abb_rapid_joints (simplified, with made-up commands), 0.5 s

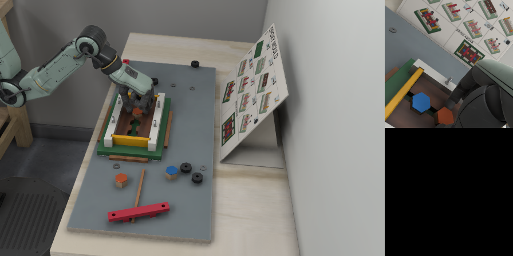R joints 13 9 126 5 -98 -6, 563 -73 74, 0 0 -100, 100 -8 0, 17, tips 19 31 149, 20 80 150, 8 54 76, -13 51 68. Torso joints 631. Base. Camera 681 -1146 892, 4 77 -64, 100 0 7
MoveAbsJ [12.9,8.7,126.3,5.0,-98.2,-5.9], v10, fine, tool0;
g_MoveTo 16.6;
Set_thumb [19.4,31.0,148.7];
Set_index [20.3,79.6,150.4];
Set_middle [8.1,53.7,75.8];
Set_ring [-13.5,51.4,67.7];
Set_torso [631.1];
Set_base [0.0,0.0,0.0];

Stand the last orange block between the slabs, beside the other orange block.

g_MoveTo 24.1;
Set_thumb [19.3,26.2,148.8];
Set_index [19.2,86.3,150.4];
Set_middle [8.1,52.4,86.7];
Set_ring [-13.4,48.2,78.7];
Set_base [0.1,0.0,0.0];
